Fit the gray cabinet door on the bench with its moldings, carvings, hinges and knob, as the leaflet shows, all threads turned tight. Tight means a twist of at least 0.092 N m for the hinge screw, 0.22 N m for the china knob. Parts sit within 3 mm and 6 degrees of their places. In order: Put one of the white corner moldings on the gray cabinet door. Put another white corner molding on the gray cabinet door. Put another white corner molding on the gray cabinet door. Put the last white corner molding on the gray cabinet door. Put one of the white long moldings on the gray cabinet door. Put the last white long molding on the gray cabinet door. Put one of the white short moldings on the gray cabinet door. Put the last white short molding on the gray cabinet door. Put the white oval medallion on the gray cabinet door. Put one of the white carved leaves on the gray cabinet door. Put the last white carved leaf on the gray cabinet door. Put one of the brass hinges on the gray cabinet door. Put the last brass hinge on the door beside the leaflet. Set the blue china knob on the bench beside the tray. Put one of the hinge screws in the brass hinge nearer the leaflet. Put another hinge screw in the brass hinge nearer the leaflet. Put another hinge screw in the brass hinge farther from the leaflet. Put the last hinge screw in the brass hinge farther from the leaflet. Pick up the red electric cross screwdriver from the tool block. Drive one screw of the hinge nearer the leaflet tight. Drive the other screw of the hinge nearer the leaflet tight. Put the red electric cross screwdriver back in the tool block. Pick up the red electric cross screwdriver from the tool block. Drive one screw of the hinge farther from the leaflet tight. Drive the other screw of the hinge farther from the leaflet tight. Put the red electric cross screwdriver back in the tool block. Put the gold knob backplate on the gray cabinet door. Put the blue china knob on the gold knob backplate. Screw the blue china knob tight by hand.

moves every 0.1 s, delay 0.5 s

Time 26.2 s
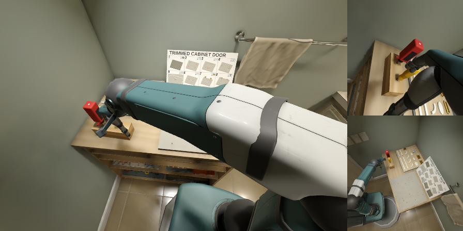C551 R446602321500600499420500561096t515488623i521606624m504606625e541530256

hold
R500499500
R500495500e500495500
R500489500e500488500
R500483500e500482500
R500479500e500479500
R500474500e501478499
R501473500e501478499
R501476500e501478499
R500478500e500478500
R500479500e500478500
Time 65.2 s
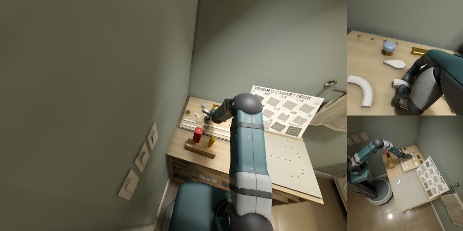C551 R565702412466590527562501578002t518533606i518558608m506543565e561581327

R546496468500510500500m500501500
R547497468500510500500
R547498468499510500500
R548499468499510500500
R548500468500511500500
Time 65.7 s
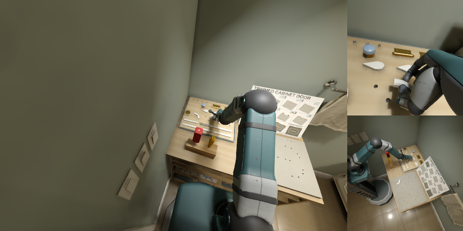C551 R580695402469590531570500571003t518533606i518558608m506544563e569572321

R548500468500511500500
R548500468500511499500
R549501467500511499500
R548503467499511500500
R544504470499510500500
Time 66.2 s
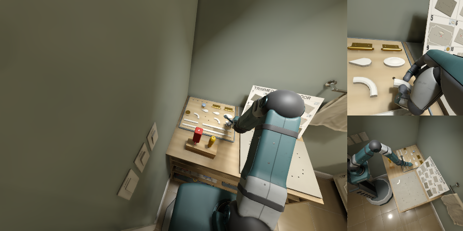C551 R604694386475590535582501557003t518533606i518558608m506545563e581568313

R538504474500509500500
R531504478500507499500
R525505482500506499500
R519507487500504500500
R514508490500503500500
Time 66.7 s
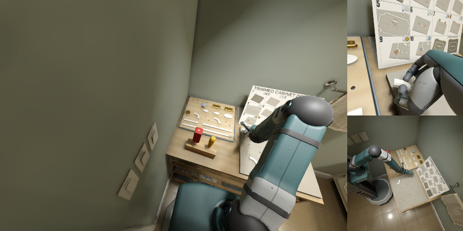C551 R628695370482590540592501540003t518533606i518558608m506545563e593568306

R508509494
R503509498
R501508500500500500500
R500506500
hold
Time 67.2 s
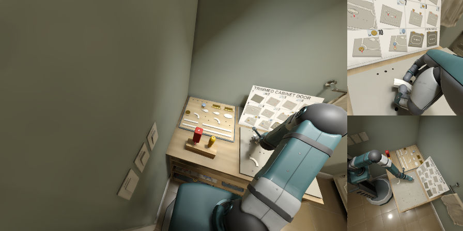C551 R642698361487590541596500530003t518533606i518558608m506545563e599571303

R499502500
Rt499504498
hold
Rt499505497
R500500500
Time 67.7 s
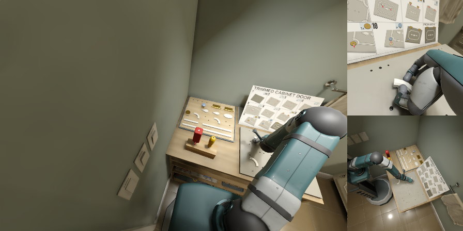C551 R643701360488590542596500529003t518533606i518558608m506545563e601573303

R501499501
R500499503t499504498
R499499504t500502498i501496498
R498501503t500502499m500499502
R499503501
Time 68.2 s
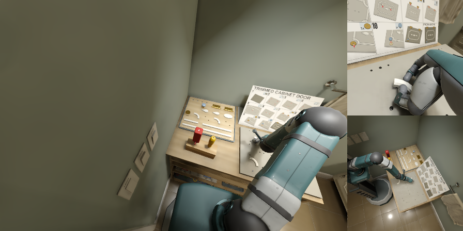C551 R643701360488590542596500529003t518533606i518558608m506545563e601573304

R501504500m500499503
R501504500
hold
hold
Ri500497499
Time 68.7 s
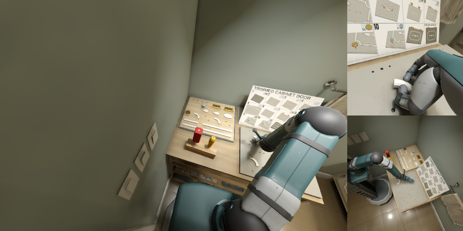C551 R643701361487590542596500529003t517533606i518558608m506545563e600573304

Rt500501500i500499500
Rt500499500i500501500
R500500500t500496500i500503499
Rt500494500i500505499
Rt499486501i498517499m500500504
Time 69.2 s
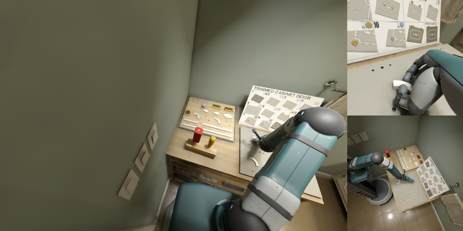C551 R643702361487590542596500529003t518533606i519558608m506544566e601575304

R499500501t498487502i498517500m500500506
Rt499490501i498512500m500500506
Rt499496500m500500504
hold
hold
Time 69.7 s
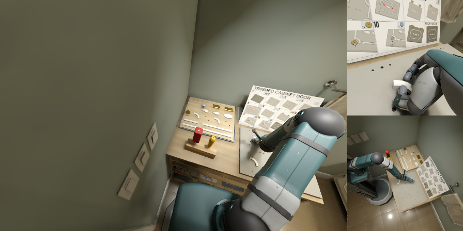C551 R643702361487590542596500529007t517530606i518561608m506544566e601575304

R500499500m500500501
R500497500
R500494500
R500490500500500500500
R500485499499499500500
R499481498497498501500
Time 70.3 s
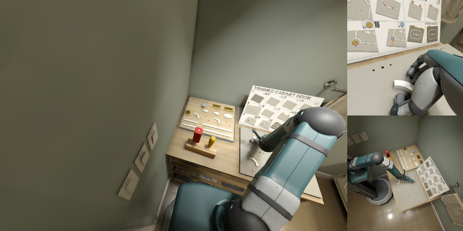C551 R643702361487590542596500529028t516517607i516577608m506544574e601575304

R498483493492496502500
R496486488487493502500
R495491484486491503500
R494494482486491503500
R494499482489493503500
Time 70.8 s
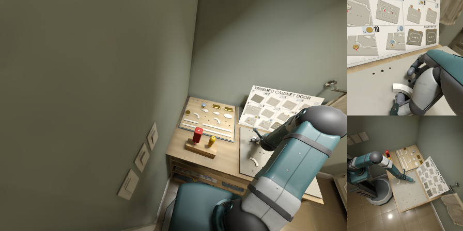C551 R643698361487590541596500529028t516517607i516577608m506544574e599571303

R495502484492496503500
R497503490496498502500
R499501496
hold
R500500500500500500500
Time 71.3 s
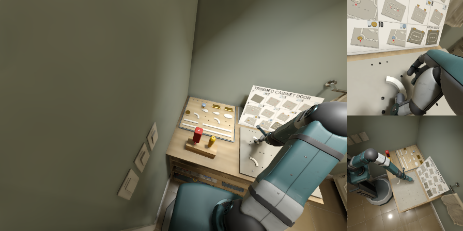C551 R640692354480596521591511539028t516517607i516577608m506544574e596563298

Rt500496503i499505505
R500502500t500492511i499512516
R501504500t500488516i500512516
R501505500i500507510
R500506500t502495506
R500506499t501500502
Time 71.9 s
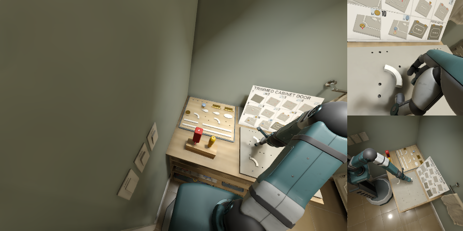C551 R639693349477596513589516542029t516517607i516577608m506544574e596561296

R499506499t499499501
R497504499501502501500
R495502498502505502500
R491500497504509504500
R487500497505511505500
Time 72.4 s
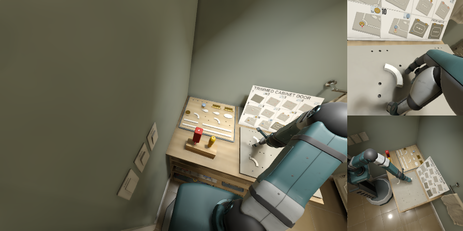C551 R639695349477596513589516542048t516504624i515591625m506544574e597563297

R485499499506512506500
R485499501506512506500
R487499503505510506500
R489499504504508505500
R490500504503507504500
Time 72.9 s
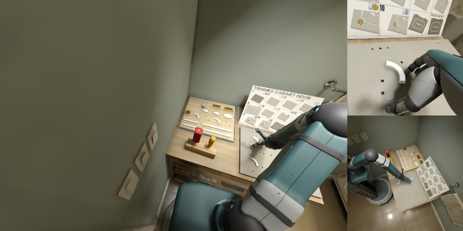C551 R637697348475595517592518536049t515503625i515591625m506544574e597563298

R492500504503506503500
R494499504503505503500
R495499504502504503500
R495499504502504502500
R496500504502503502500
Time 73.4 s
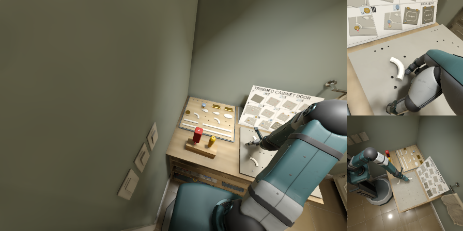C551 R630696350471590531595524520049t515503625i515591625m506544574e595562298

R498500502501502501500
hold
R501497499
R501494498500501500500
R501486498
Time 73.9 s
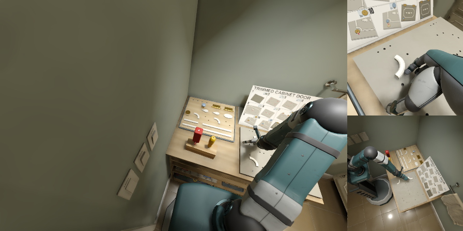C551 R626696352469587538595528512049t515503625i515591625m506544574e593561300

R500481499
R500486500
hold
hold
hold
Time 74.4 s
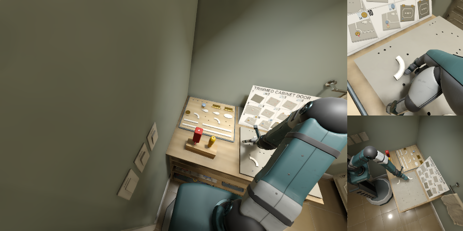C551 R626694352469586540595529510049t515503625i515591625m506544574e592561299

R495498506500497499500t500500499i500497496
R490498514501495498500t501506494i501488483
R484498522501492497500t501511486i501489483
R478500528501489496500t500511483i501491487
R473501534502486495500t500509487i501491496
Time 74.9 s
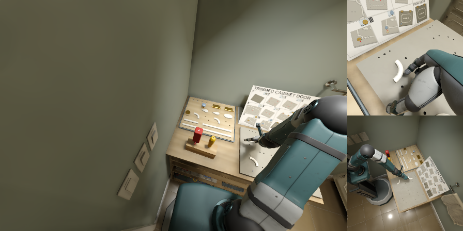C551 R626689352469586540595529510049t515503625i515591625m506544574e590557297

R470502538503485494500t501510494i501490499
R468504540504485494500t501509498i501495500
R468505541504485493500t501509499i501495500
R467506541504485493500t500502499i501495499m500500499
R467507541504485493500t500498500i500498500m499500500
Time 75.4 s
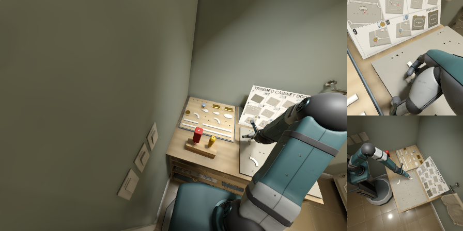C551 R620689360468587537594525521031t516514613i516577608m506544574e587558300

R467508540504486494500t500500501m499500500
R468508538504487494500t500502500i500499500m500500501
R472506534504489495500t501509497i502491496m501500498
R477505529503492497500t501502499i500500501m501500500
R482504522502494498500i499503501
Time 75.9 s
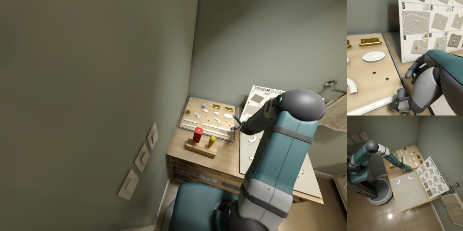C551 R605691380469589533587513548014t517526606i518566607m506544574e580563310

R486504517501496499500t500498502m500500501
R490502513501497500500
R492502509
R495500505500499500500
R498500502
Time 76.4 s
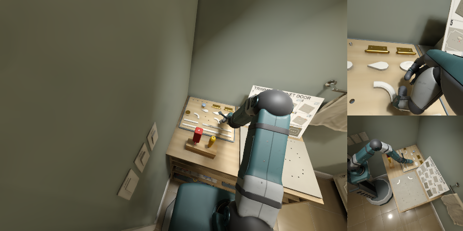C551 R589695400470590532575501567008t518530605i518563607m507543573e572573320

hold
hold
R501509500501501500500
R501518499501501501500
R501520499
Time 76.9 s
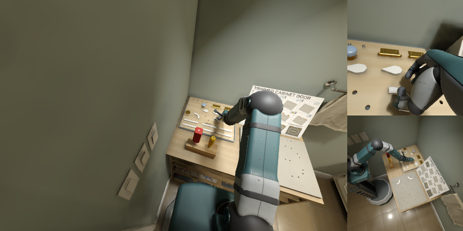C551 R585696405469590531572500570012t518528607i517566608m507544574e570575322

R501515500
R501510499
R500505500
R500502500
hold
